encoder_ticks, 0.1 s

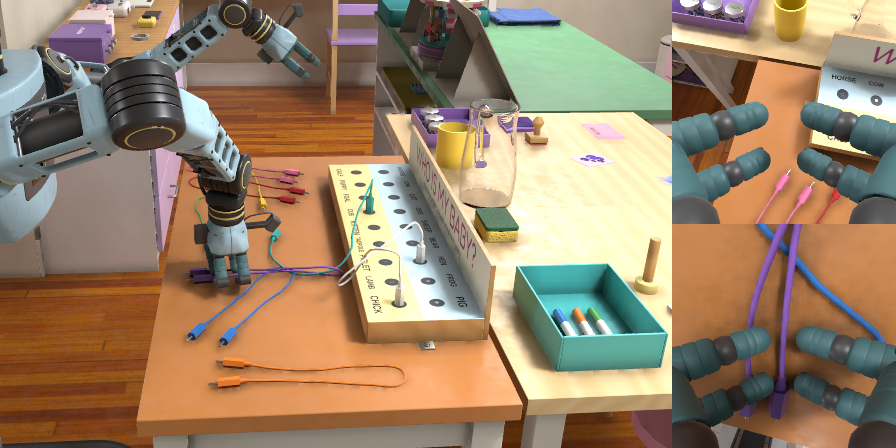R joints 116 13 -131 104 -64 45 -32, 408 -13 -5, -3 14 -99, 23 -96 -14, 15, tips 19 -16 109, 19 15 109, -19 15 109, -19 -15 109. L joints 39 62 -6 98 51 -80 110, 592 481 237, 75 15 -64, 20 -98 0, 18, tips 19 17 109, 19 -17 109, -19 -17 109, -19 17 109. Torso joints 561. Base. Camera 462 -1283 696, 9 90 -42, 100 -9 2
3368,2192,554,3236,1324,2562,1685,15,19,-16,109,19,15,109,-19,15,109,-19,-15,109,2495,2753,1975,3168,2625,1137,3296,18,19,17,109,19,-17,109,-19,-17,109,-19,17,109,561,0,0,2048

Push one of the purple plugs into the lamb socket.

3370,2192,553,3238,1322,2561,1687,16,19,-15,109,19,16,109,-19,16,108,-19,-16,109,2496,2754,1976,3168,2626,1136,3297,18,19,17,109,19,-17,109,-19,-17,109,-19,17,109,561,0,0,2048
